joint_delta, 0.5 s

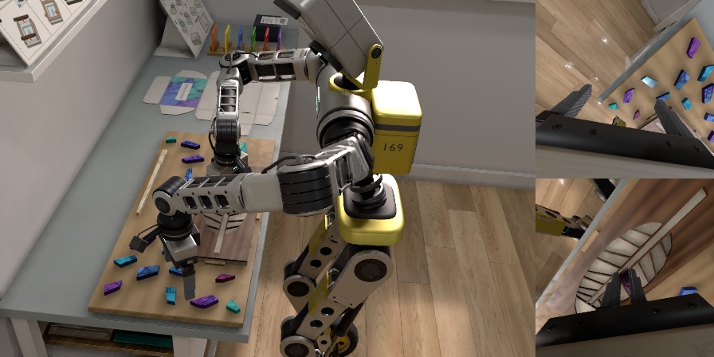R joints 77 17 -96 110 76 -86 131, 327 -2 82, -1 -1 -100, 60 80 -1, 16. L joints -32 119 15 109 -72 65 -123, 386 379 172, 0 1 -100, 50 -87 -1, 110. Torso joints 429. Base. Camera 180 1257 1097, 3 -80 -60, -100 -6 3

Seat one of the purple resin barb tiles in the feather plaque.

R484339512301504502426499 L500500500500501500500500 B500500500
